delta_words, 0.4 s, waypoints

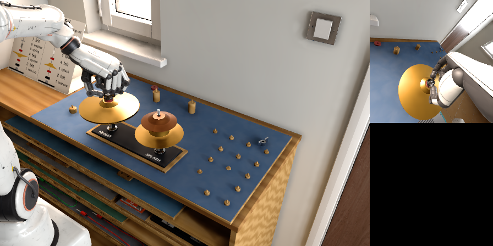R -239 594 990, 4 100 2, 100 -4 -2, 12, tips 10 43 154, 26 87 157, 9 64 90, -14 61 80, -32 59 73. Base. Camera 752, 1 58 82, 100 -2 0

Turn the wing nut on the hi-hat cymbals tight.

R left 1 up 2 near 2 ccw 23 open 5t510495501i498509500m500498511r500497508l501498506 B500500500
